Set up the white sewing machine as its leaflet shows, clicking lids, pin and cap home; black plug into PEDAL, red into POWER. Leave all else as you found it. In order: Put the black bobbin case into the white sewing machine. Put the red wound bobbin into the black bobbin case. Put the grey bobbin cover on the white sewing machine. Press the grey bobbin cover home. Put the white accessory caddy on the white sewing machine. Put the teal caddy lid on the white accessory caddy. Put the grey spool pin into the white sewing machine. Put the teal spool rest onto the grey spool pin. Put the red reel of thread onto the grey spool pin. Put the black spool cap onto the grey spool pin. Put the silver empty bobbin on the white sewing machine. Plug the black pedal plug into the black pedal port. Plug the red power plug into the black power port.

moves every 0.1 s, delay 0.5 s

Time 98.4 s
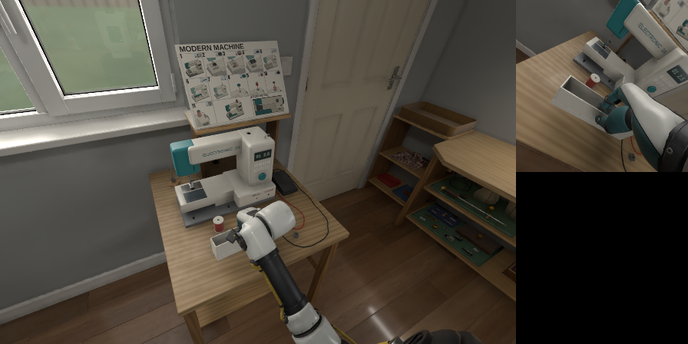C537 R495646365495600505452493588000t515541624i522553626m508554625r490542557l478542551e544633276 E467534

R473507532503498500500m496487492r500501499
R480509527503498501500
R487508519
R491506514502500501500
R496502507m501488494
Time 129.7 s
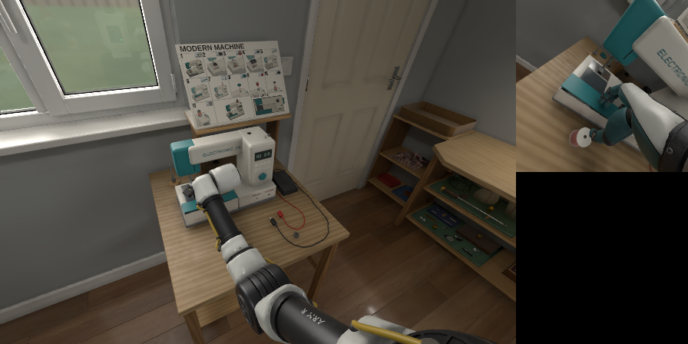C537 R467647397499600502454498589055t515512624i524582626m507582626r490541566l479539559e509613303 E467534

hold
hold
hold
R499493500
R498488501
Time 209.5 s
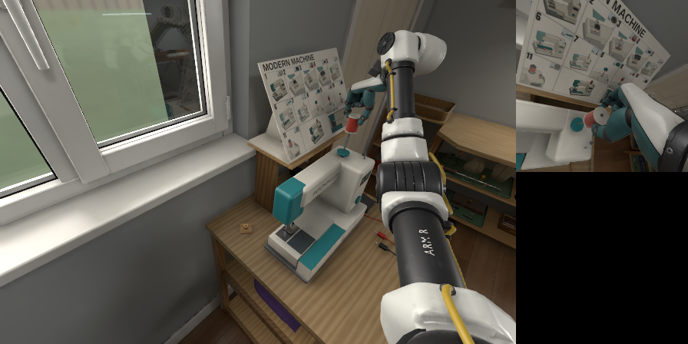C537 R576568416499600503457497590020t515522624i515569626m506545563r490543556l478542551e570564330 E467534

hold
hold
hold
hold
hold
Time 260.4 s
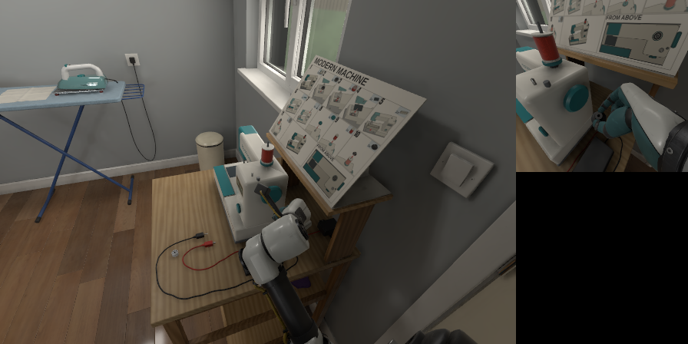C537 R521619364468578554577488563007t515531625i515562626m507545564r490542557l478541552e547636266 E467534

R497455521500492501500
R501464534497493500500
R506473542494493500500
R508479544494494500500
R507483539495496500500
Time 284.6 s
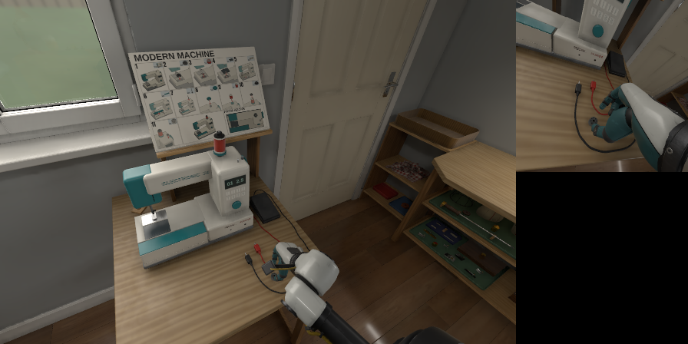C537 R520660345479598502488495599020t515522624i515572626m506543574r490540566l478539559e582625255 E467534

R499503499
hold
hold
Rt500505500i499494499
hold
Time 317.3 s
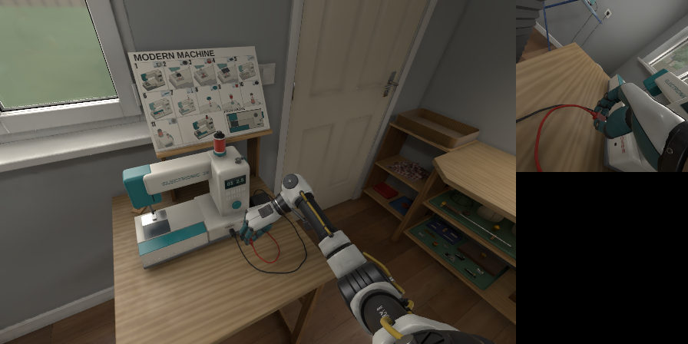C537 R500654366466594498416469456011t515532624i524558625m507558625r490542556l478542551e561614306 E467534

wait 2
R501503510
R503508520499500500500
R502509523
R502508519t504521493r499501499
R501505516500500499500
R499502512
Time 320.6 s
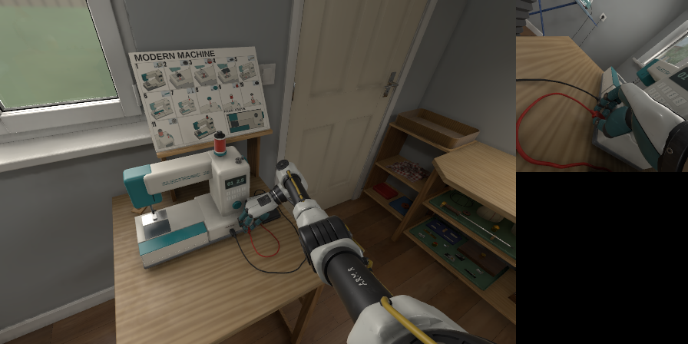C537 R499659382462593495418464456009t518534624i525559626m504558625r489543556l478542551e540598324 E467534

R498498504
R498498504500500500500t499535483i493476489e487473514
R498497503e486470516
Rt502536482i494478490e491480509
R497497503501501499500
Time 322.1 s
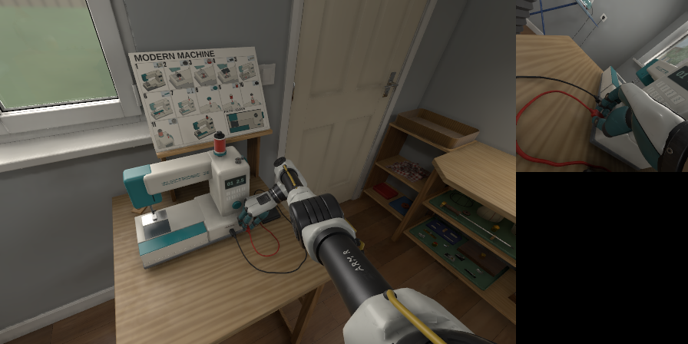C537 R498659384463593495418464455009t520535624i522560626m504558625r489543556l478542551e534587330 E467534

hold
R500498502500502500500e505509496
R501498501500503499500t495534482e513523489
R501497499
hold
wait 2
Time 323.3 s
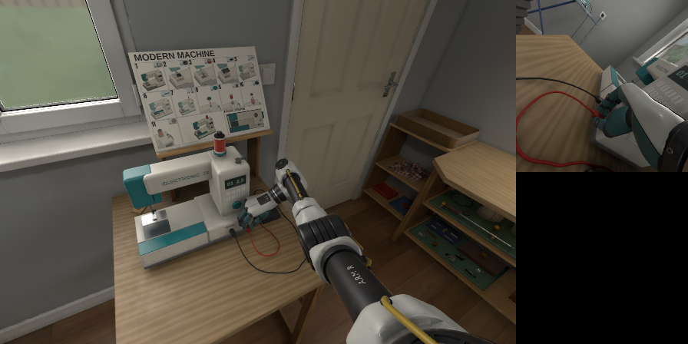C537 R498659383463593495417465456009t518535624i519560626m504559626r489543556l478542551e539597324 E467534

Re514526498
Re514526499
Rt495535482i500477490e513524500
R500497500e511521501
Ri499479491e510518502
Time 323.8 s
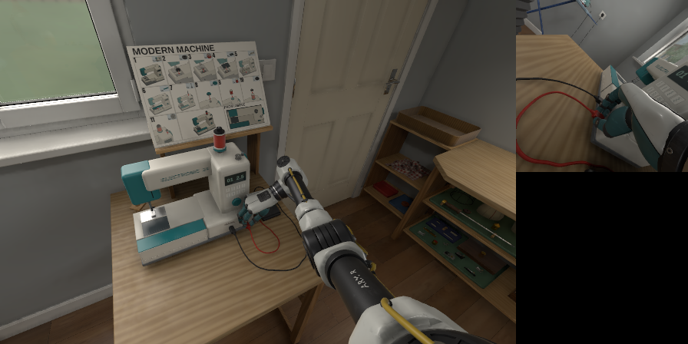C538 R499655382463593495417465456009t517535624i519559626m504559626r489543556l478542551e543601321 E467534

Ri496486495e507514502
R499497499t506535483i496490496
Rt507536483i496488495e502503502
hold
Rt508536483i496486495
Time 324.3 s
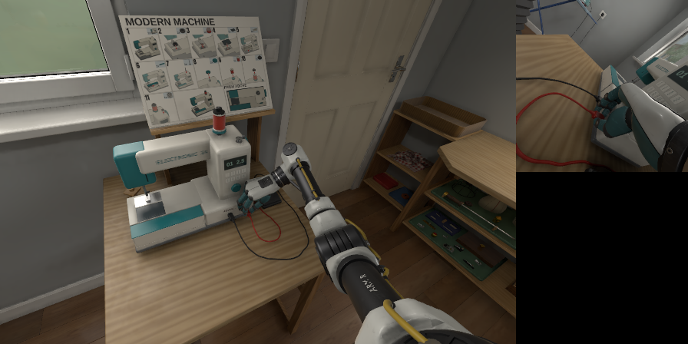C539 R502644378464593496417465457009t513534624i526557626m504559626r489543556l478542551e552603316 E467534

Ri497485494
Rt509536483i497484494
hold
Rt509536482i495485494
hold
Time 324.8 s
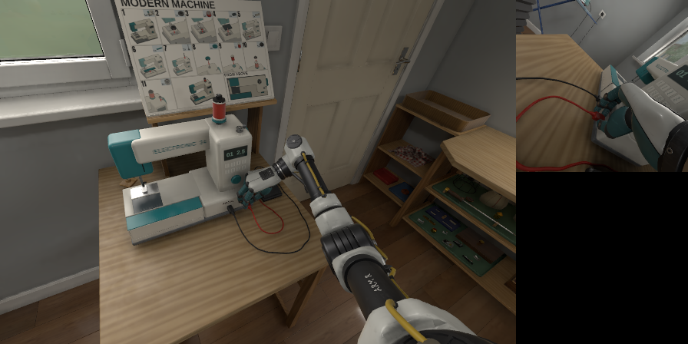C540 R504639376464593496417465457009t508534623i524557626m504559626r489543556l478542551e556603314 E467534

R500497499499499501500t510536482
Ri496484493
R499498499
R499498499502500501500t511536482i496482493
R498498500503500501500
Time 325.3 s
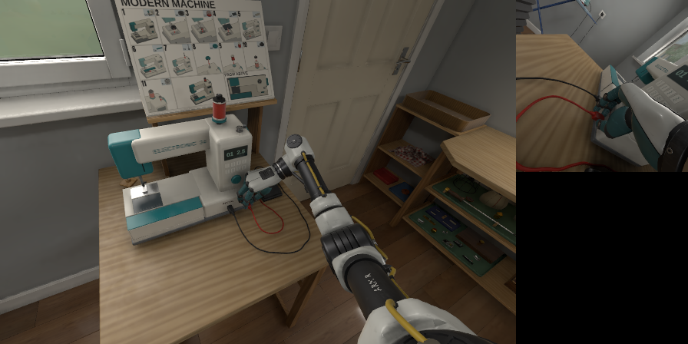C540 R504639376463593496417465457009t510534624i525557626m504559626r489543556l478542551e556603314 E467534

R498498501
R498498502
R498498502t510536481i495481492
hold
hold
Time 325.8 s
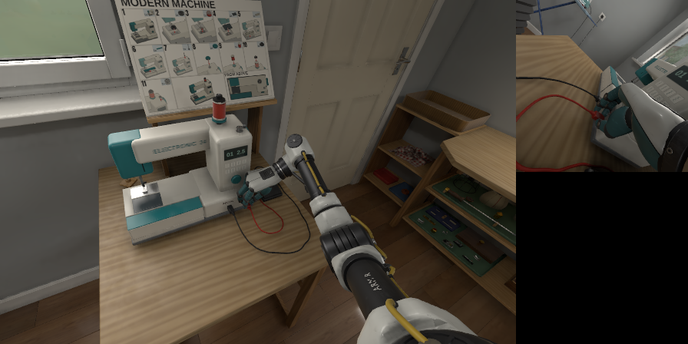C540 R503639376462592496418464456009t512534624i525558626m504559626r489543556l478542551e556603315 E467534

R498497502500501500500t511536482
R498497502499500499500
R498497504i496479491
R497497505
hold
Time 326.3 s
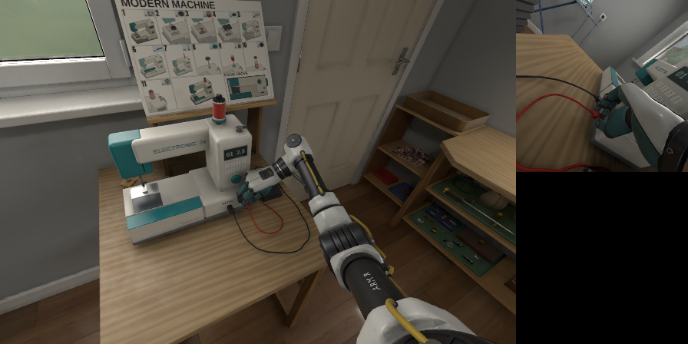C540 R503639377462592496418464455009t513535623i524559627m504559626r489543556l478542551e555602315 E467534

hold
Rt505536482i494477490
hold
hold
R498497505500501500500
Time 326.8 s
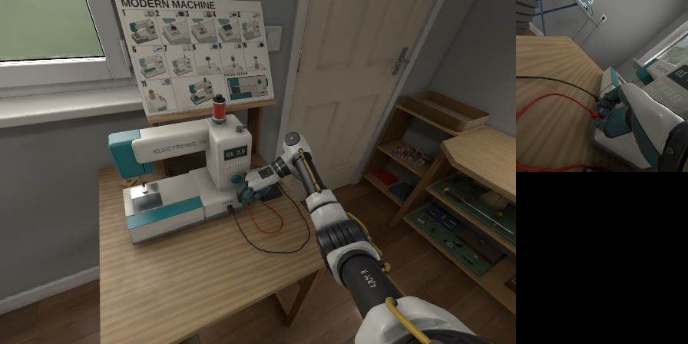C540 R503639377463593494418464455009t514534624i526559627m505559626r489543556l478542551e553601317 E467534

hold
R497497506500501500500
hold
R497497506
hold
hold
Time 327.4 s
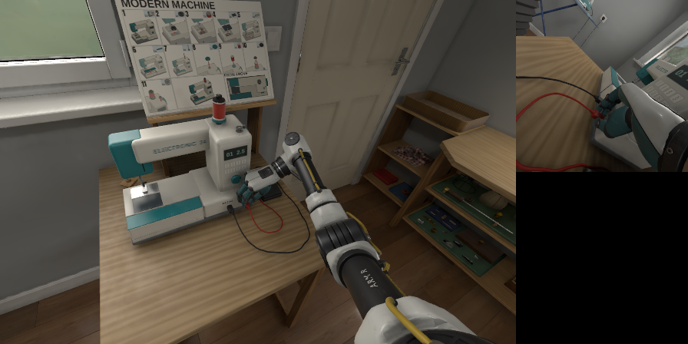C540 R503639377463593493418464455009t513535624i520559627m504559626r489543556l478542551e552601317 E467534

R498498506503500501500
R499499505504499502500
R499499505504500502500
R498499504504502501500
R498499504503504501500
hold
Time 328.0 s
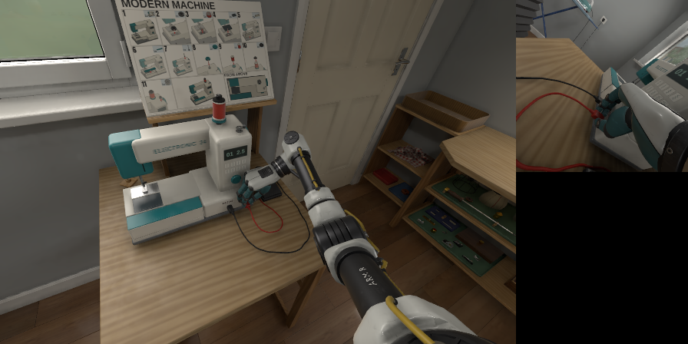C540 R503639377463593492419464454009t513535624i520559627m504559626r489543556l478542551e551600318 E467534

R497498505500503500500
R496498505499504499500
R496497505498504498500
R497496505497503498500
hold
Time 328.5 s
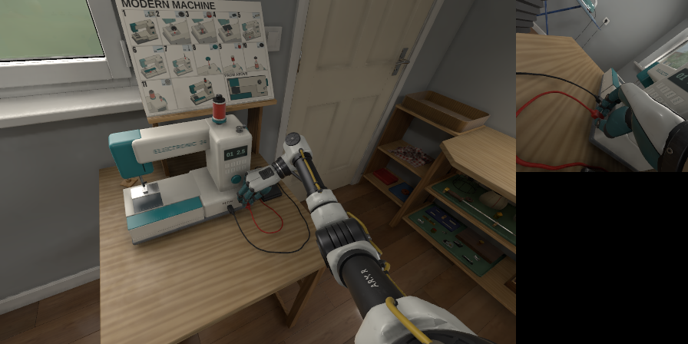C540 R503639377461592496420464452009t513535624i520559627m504559626r489543556l478542551e553601317 E467534

R497497505
hold
hold
R498497502
R499497500
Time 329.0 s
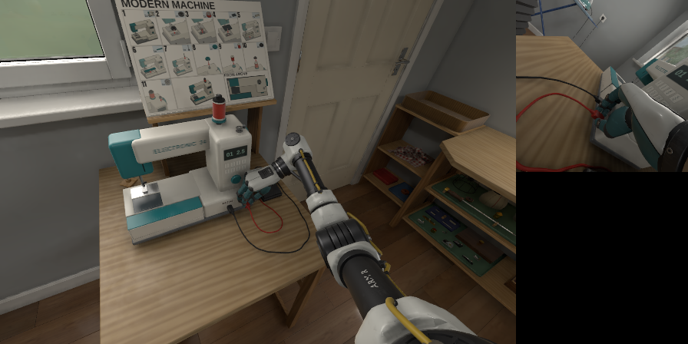C540 R503639377463593493418464456009t513535624i520559627m504559626r489543556l478542551e552601317 E467534

R501497498501502500500
R501497496
R501497496501501500500
hold
R501497497
hold
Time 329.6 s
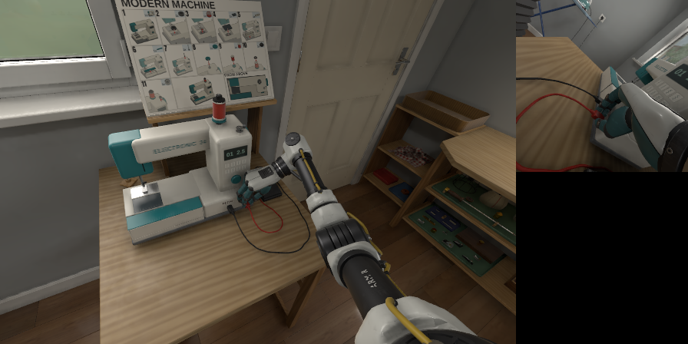C540 R503639377463593493418464456009t513535624i520559627m504559626r489543556l478542551e553601316 E467534

hold
R500497498
hold
hold
hold
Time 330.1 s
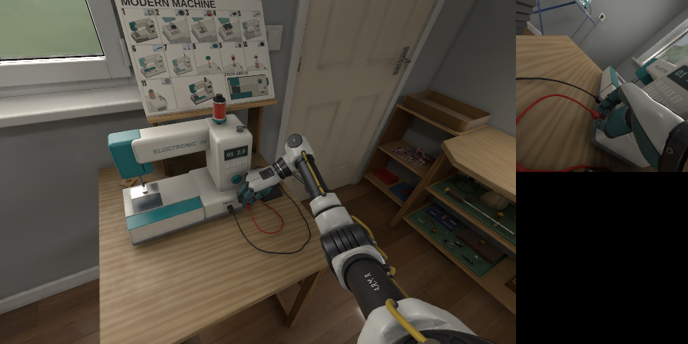C540 R503639375463593495417464456009t512534624i520559626m504559626r489543556l478542551e556603314 E467534

Rt505523491i500485494m501488494
Rt501504499i500498499m500498499
Rt500498500i500502500m500502500
Rt500497500i499504500m499504500
R500498498t501494500i499509500m500508500r500499501l500499501
Rt503490500i501511499m501512499r500499502l500500503
Rt503493500i503507499m502512499r500500505l501498505
Rt503497500m502505499r500499504l501499503
Ri503500500m502499500r500499507l501498505
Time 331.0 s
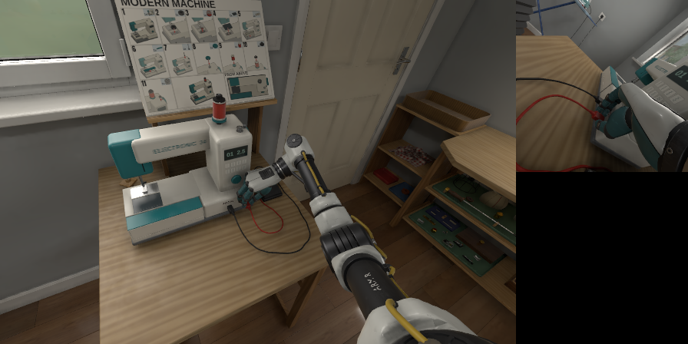C540 R503639376463593495417464456013t511532624i520560626m504560626r489543556l478542551e556603314 E467534

hold
R502494497r500499505l500499504
R509485493m500499500r500500502
R515478489t500490500i500510500m500510500
R516476484
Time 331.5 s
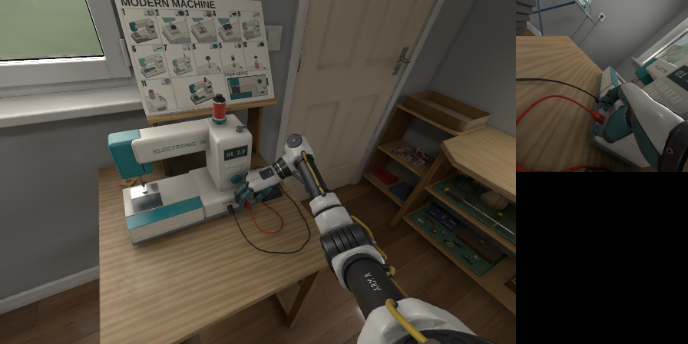C540 R503639376463593494417464457033t514523624i522570625m505573625r490542560l478540555e556603315 E467534

R514477483l501500500
R512476483
R511474485i500501500
R510473485
R510473485
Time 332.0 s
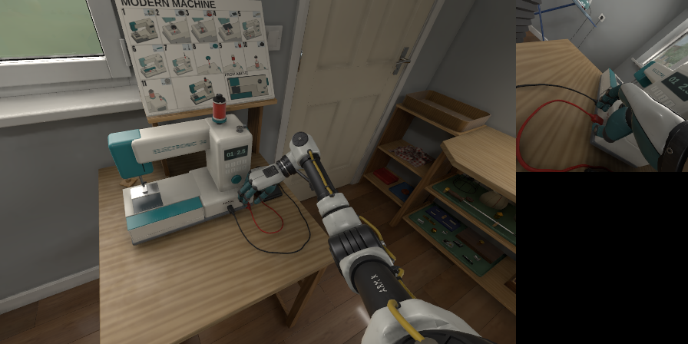C540 R507634374463593495417464457034t515522624i524572626m506572625r490540566l478539560e562602313 E467534

R510473485
R510474485
R510474485
R508477487
R504486492
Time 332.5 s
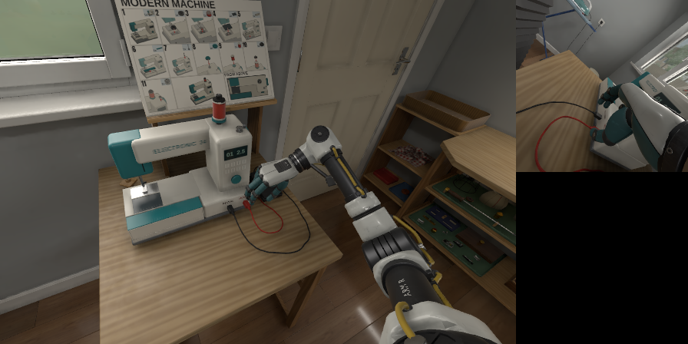C540 R513622366463593495417464457051t515514624i524580626m506580625r490541566l479539560e577598309 E467534

R501495497
hold
hold
hold
hold
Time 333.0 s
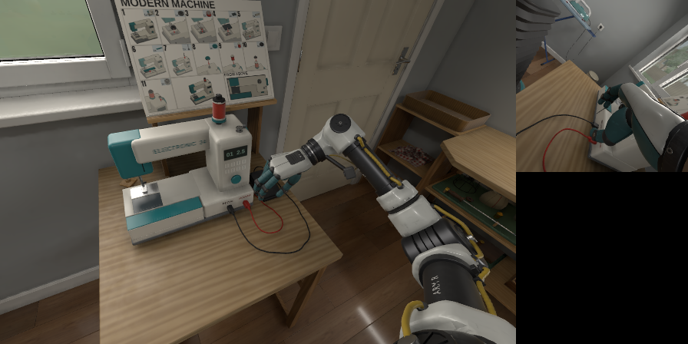C540 R518609359463593495417464457051t515514624i524580626m506580625r490541566l479539560e591586307 E467534

hold
hold
hold
hold
hold
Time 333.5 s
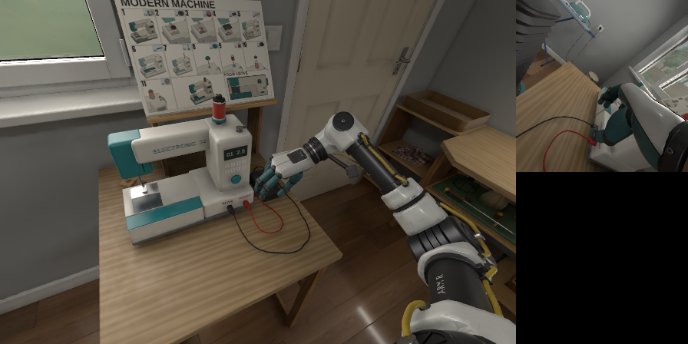C540 R518608359463593494417464457051t515514624i524580626m506580625r490541566l479539560e592585307 E467534

hold
hold
hold
hold
hold
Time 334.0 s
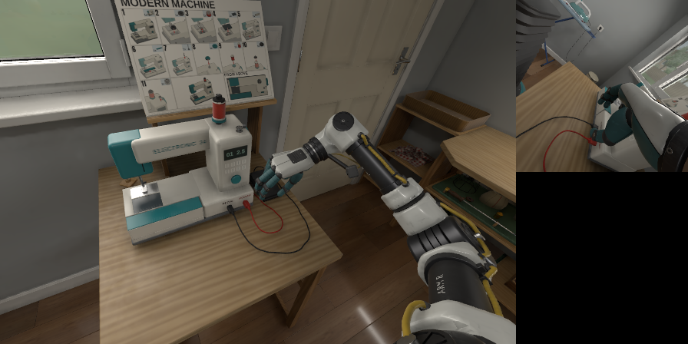C540 R518608359463593494417464457051t515514624i524580626m506580625r490541566l479539560e592585307 E467534

done
